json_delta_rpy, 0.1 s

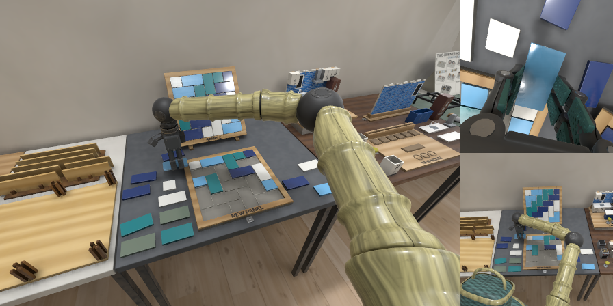R 807 63 64, 1 0 -100, 99 11 1, 47. Base. Camera 134 -18 622, 76 -16 -63, -21 -98 0

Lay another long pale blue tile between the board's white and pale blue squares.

{"arm": {"position": {"x": -8.1, "y": -21.4, "z": -1.7}, "grip": 0.34}}
